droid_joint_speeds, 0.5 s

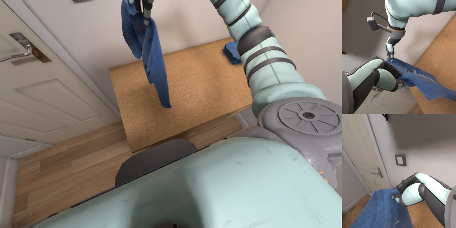R joints 70 49 -27 89 115 -82 77, 555 -90 1220, -23 75 -61, 97 23 -9, 0, tips 15 35 103, 19 47 105, 7 46 105. L joints 121 24 -67 93 122 -126 133, 411 -96 1239, 5 8 -100, -100 5 -5, 1, tips 13 -35 104, 17 -48 106, 4 -48 105. Torso joints 289. Base. Camera 94 -27 1395, 38 -18 -91, -38 -92 3

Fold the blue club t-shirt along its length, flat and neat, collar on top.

[0.05, -0.09, -0.08, 0.03, -0.13, 0.06, 0.10, 1.00, 0.000, 0.000, 0.000, 0.000, 0.000, 0.000, 0.000, 0.000, 0.000, -0.07, 0.18, 0.02, 0.22, 0.03, -0.02, 0.04, 1.00, 0.000, 0.000, 0.000, 0.000, 0.000, 0.000, 0.000, 0.000, 0.000, 0.002, 0.000, 0.000, 0.000]
